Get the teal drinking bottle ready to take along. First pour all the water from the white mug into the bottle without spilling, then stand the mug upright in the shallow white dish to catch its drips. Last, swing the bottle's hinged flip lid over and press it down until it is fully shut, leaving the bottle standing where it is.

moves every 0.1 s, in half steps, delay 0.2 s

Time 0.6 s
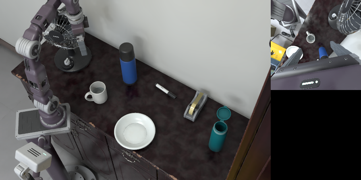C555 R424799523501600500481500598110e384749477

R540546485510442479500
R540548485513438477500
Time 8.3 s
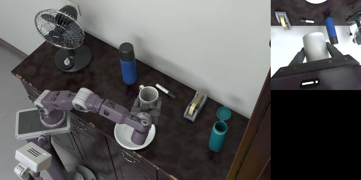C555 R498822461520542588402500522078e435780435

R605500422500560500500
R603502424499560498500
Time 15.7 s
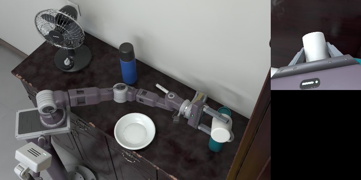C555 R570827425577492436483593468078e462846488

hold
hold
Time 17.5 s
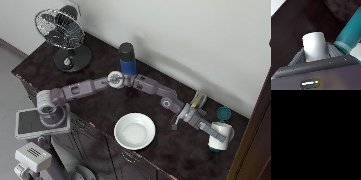C555 R568833419581535453510571569078e461813482

R402502520555520482500
R388508534548526485500
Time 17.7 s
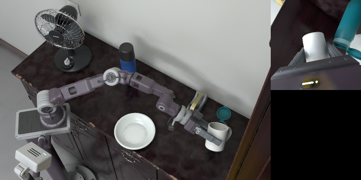C555 R563833418583539459515555582078e458803479

R386514538540526488500
R385516541533528488500
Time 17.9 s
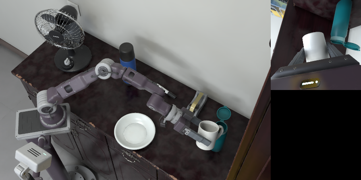C555 R553833421582541460525537589078e452790480

R385518544530528487500e428428512
R388518544524526486500e433440511
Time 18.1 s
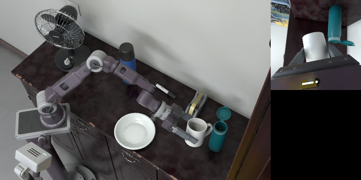C555 R545834424581542459532527591078e445780482

R389520546521526488500e438452515
R391524546515526490500
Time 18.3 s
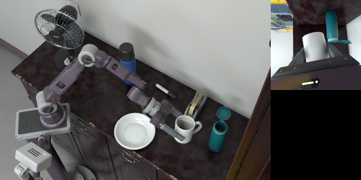C555 R530836430578542455544513589078e437773484

R390528545512528492500
R391534546508528494500
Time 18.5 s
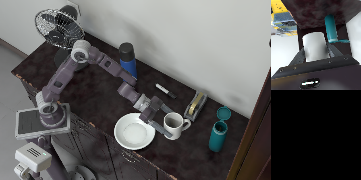C555 R519838435576542451552506585078e431767485

R391538546503528498500
R396544546500528500500
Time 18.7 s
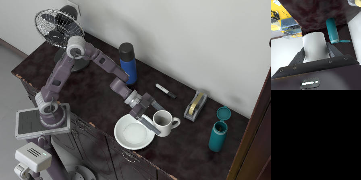C555 R508841439573542446560501580078e426765488

R399552544500530500500
R410566541500530500500
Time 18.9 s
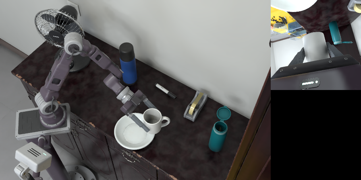C555 R500843443569542441565500576078e423764493

R424576534500526500500
R445580525500520500500
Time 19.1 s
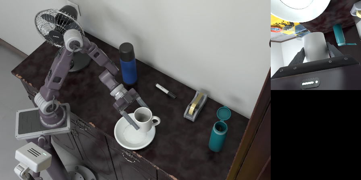C555 R490848448563542435572500569078e422765498

R467572512500514500500
R486554507
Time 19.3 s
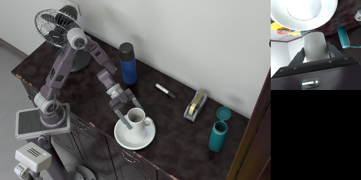C555 R481858452556542428579500561078e424770505

R495534503
R498516501
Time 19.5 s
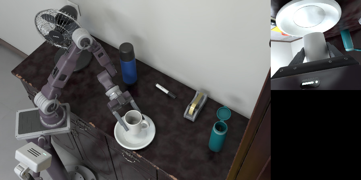C555 R478864453553542426582500558078e428777511

hold
hold
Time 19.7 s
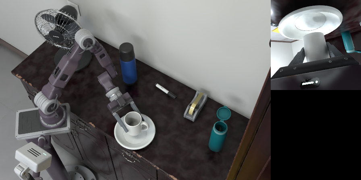C555 R478867454552542426582500558078e430780513

hold
R502506499
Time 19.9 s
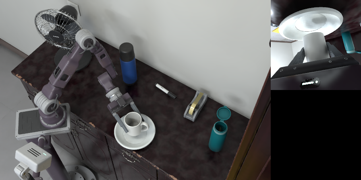C555 R478868454552542426582500558078e430781513

R503516501
R501524502
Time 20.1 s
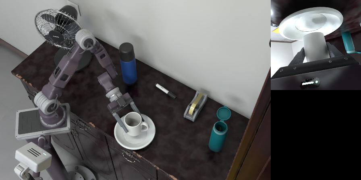C555 R478868454552542426582500558078e430781513

R501528502
R501530502
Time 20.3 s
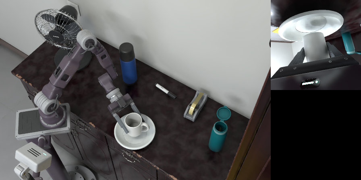C555 R478869453552542426582500558078e431782514

R501528502
R500522500
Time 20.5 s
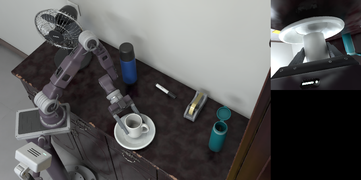C555 R478873454552542426582500558078e433785515

R500518500
R500512500
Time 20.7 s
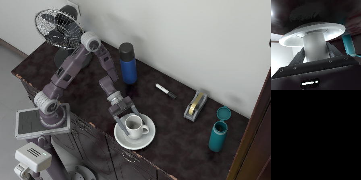C555 R478876454552542426582500558078e434788517

R498506501
hold
